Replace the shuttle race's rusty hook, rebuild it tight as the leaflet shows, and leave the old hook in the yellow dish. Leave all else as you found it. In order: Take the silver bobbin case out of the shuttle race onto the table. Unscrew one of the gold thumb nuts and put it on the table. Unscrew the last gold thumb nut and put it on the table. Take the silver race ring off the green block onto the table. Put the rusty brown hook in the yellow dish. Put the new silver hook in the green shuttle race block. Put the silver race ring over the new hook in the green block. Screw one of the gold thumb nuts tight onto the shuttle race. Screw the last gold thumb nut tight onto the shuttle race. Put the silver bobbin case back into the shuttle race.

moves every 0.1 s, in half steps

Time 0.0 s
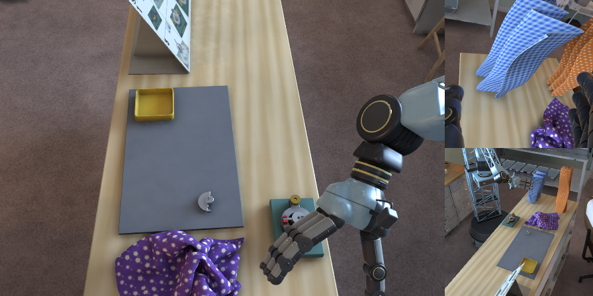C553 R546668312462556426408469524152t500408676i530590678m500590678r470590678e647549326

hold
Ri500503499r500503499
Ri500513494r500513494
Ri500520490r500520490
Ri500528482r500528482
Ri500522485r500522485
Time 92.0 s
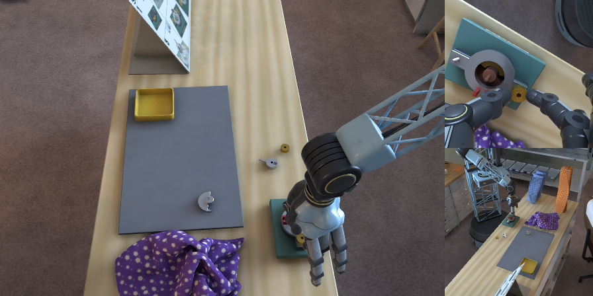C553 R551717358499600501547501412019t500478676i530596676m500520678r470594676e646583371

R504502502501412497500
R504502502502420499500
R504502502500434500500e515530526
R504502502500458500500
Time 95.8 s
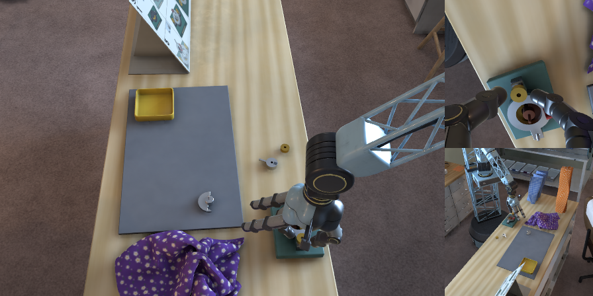C553 R551717358500600500410500545033t500471676i530622659m500527679r470622660e628564340

R500500500500594500500e480488465
R500500500500578500500
R501500502500556500500
R499498498500526500500
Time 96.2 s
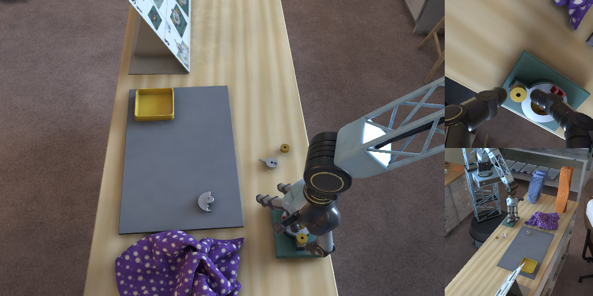C553 R551718358500600500451500587033t500471676i530622659m500527679r470622660e624562334

R499498498501506502500
hold
hold
Rt500503500i500502498m500496500r500503497
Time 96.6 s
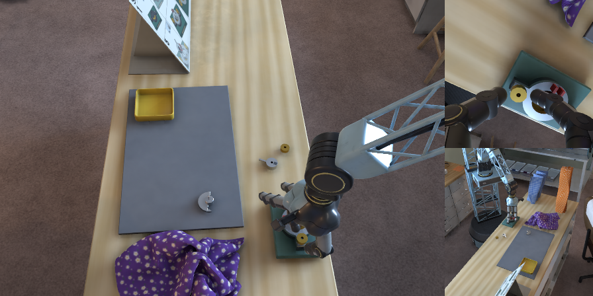C553 R551717358499600500453499588033t500471676i530622659m500527679r470622660e624562333

Rt500505500m500494500
Rt500505500
Rt500505500i500503497m500494500
Rt500505500m500494500
Rt500501500m500497499
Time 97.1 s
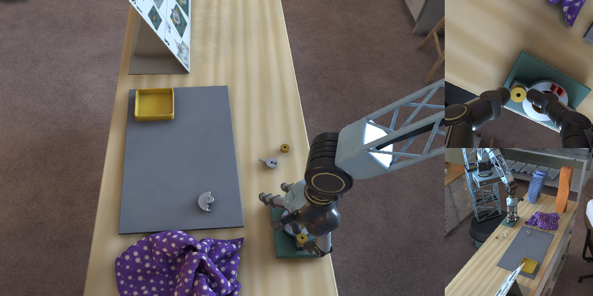C553 R551717358499600500453499588021t500476676i530621661m500521679r470621661e624562333

Rt500504498i500503498m500493497r500503498
Rt500507497i500499501m500488495r500499501
Rt500509496i500494505m500486494r500494505
Rt500508497i500492506r500492506
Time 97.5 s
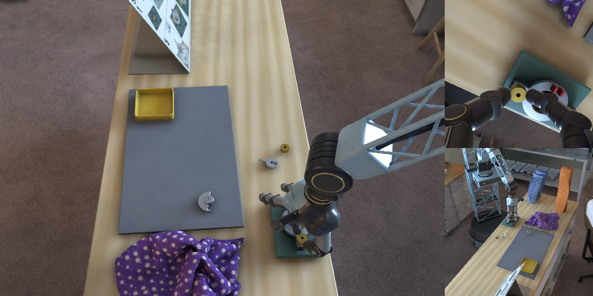C553 R551717358500600500453499588020t500477675i530618663m500520678r470619662e624562333

R500500500500494500500t500509497i500491507m500486495r500491507
R500500500500472500500i500493505r500492505
R500500500502448499500i500492505r500492505
R500500500502422499500r500493505e519510533
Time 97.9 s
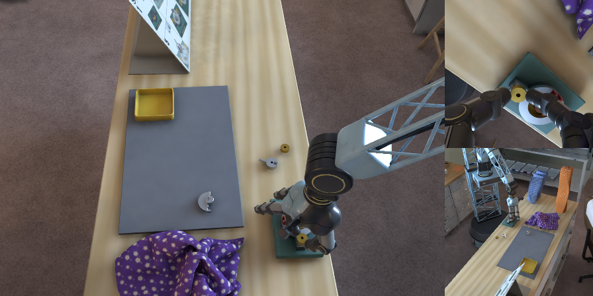C553 R551718358500600501430499572019t500477675i530608670m500520678r470608670e625563335

R500500500500406500500i500494503r500492505
R502500499499400498500i500494503
R502500499500400500500i500493504r500499500
R502500499500402500500t500507498i500493504r500499500
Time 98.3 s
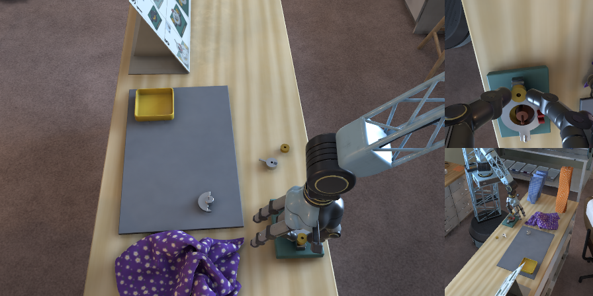C553 R551718358500600501401500514019t500478675i530602673m500520678r470602674e631565344

R502500499500404500500i500494503r500498501e525520548
R502500499499404498500
R502500499499404498500r500496502
R502502499500406500500i500498500
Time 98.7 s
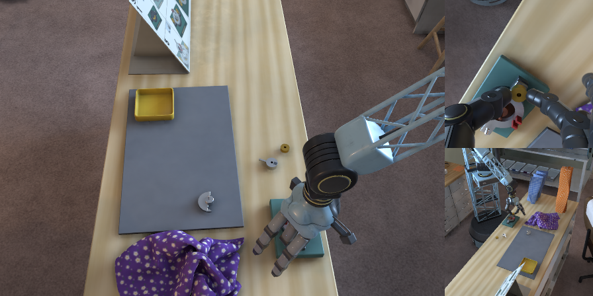C553 R551717358500600501423501436019t500478675i530596676m500520678r470599675e636570354

R503500498500406500500
R504500500500404500500e526530545
R503502501499406498500r500498501
R503502501499408498500
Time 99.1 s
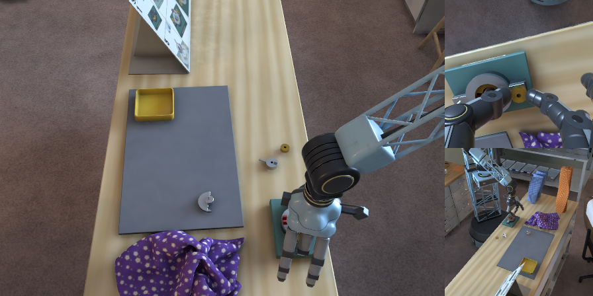C553 R551717358500600501484501401018t500478675i530594676m500520678r470598675e641576363

R503502501500410500500
R503500501500410500500e524536542
R503502501500408500500
R503502501500410500500
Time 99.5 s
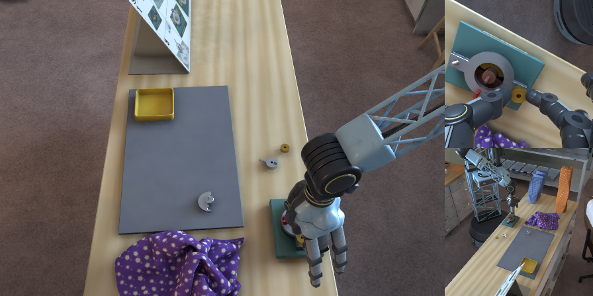C553 R551717358500600501551501414018t500478675i530595676m500519678r470597676e646583371

R503502501500412500500
R502502503500422500500
R501502502500436500500e513532527
R501502502500458500500
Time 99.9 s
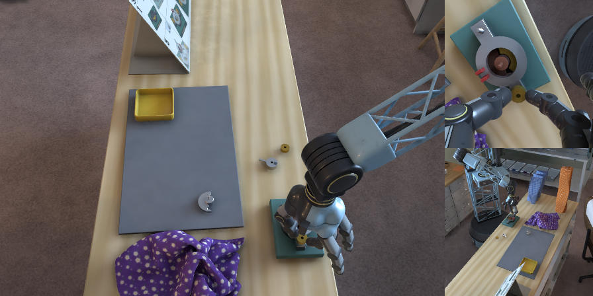C553 R551717358499600501588501453018t500478675i530595676m500519678r470597676e649590378

R501502502499482498500
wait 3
Rt500503499m500494498
Rt500499500m500500501
Rm500501500
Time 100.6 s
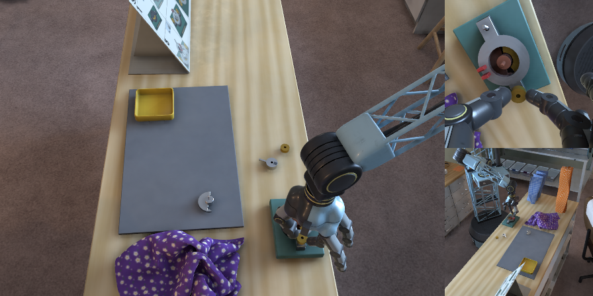C553 R551717358500600501590500457019t500477676i530595676m500520678r470597676e649592379

Rt500499500
Rt500499500m500501499
Rt500498500i500502499m500502500r500502499
Rt500494500i500506498m500507500r500505497
Rt500494500i500515492m500506500r500516491
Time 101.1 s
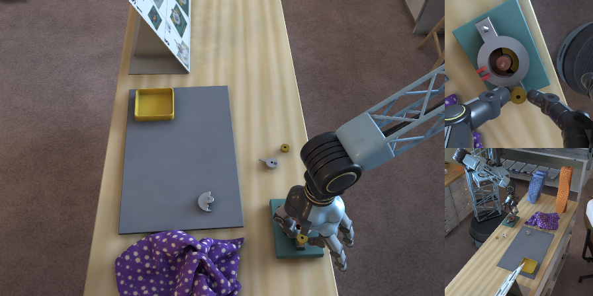C553 R551718358500600501590500457025t500474676i530596675m500522678r470598675e649592379

Ri500517491m500504500r500516490
Rt500499500i500516490r500516489
R500500500500514500500i500515490r500512491
R500500500500538500500i500512491r500511491
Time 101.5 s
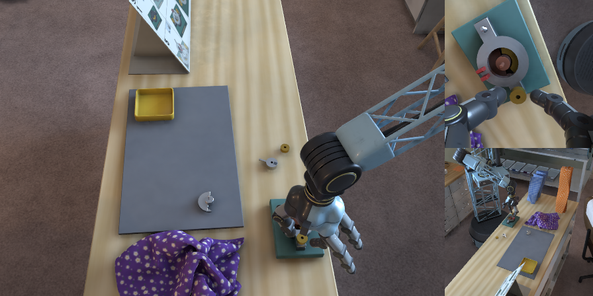C553 R551718358500600500588500453033t500470676i530616664m500526678r470616664e649591378

R500500500500560500500i500508493r500508494
R500498500500576500500i500504496e486468471
R500498500500586500500i500502498r500502498
R499500498500590500500i500505496e483466466
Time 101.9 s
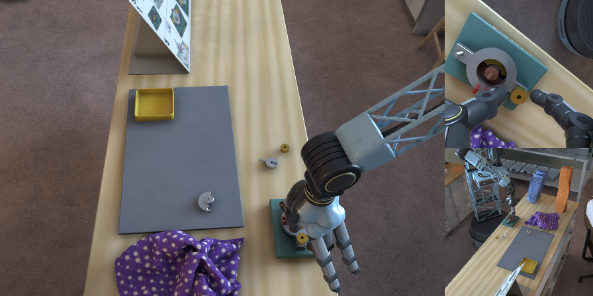C553 R551718358500600500551500414032t500471676i530620661m500526678r470624657e646584372

R499500498502590499500i500505496
R500500500500590500500r500501499e481468462
R500498500500592500500
R501498502500592500500e481470462
